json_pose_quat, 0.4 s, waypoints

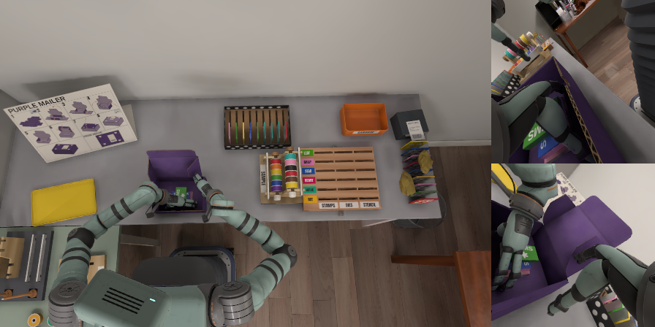R 446 -98 918, 23 17 -96, 77 57 28, 81, tips 13 -11 103, 17 90 104, 4 90 105. L 381 8 804, -13 -2 -99, -4 100 -2, 81, tips 13 24 95, 18 -101 96, 5 -107 94. Base. Camera 177 -280 2206, 27 0 -96, -2 -100 -1
{"right": {"position": [0.446, -0.098, 0.918], "rotation": [0.063, 0.447, 0.883, 0.127], "gripper": 0.081, "thumb": [0.013, -0.011, 0.103], "index": [0.017, 0.090, 0.104], "middle": [0.004, 0.090, 0.105]}, "left": {"position": [0.381, 0.008, 0.804], "rotation": [0.068, 0.021, -0.997, 0.009], "gripper": 0.081, "thumb": [0.013, 0.024, 0.095], "index": [0.018, -0.101, 0.096], "middle": [0.005, -0.107, 0.094]}, "base": [0.000, 0.000, 0.000]}

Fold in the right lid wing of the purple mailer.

{"right": {"position": [0.462, -0.073, 0.914], "rotation": [0.032, 0.449, 0.891, 0.059], "index": [0.018, 0.093, 0.103]}, "left": {"position": [0.380, 0.009, 0.795], "rotation": [0.068, 0.023, -0.997, 0.010], "thumb": [0.013, 0.023, 0.095], "index": [0.018, -0.101, 0.097], "middle": [0.004, -0.103, 0.096]}}
